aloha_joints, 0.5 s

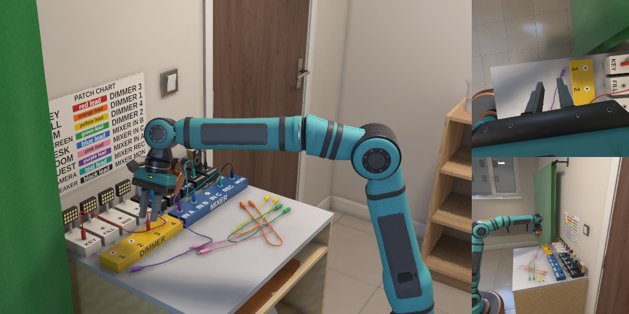R joints -48 12 82 21 79 106, 504 611 184, -18 32 -93, 87 49 0, 26. Camera -710 1126 949, 76 -50 -41, -54 -84 2
[-0.842, 0.215, 1.430, 0.359, 1.379, 1.856, 0.23]

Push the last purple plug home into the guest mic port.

[-0.846, 0.181, 1.508, 0.390, 1.129, 2.214, 0.23]
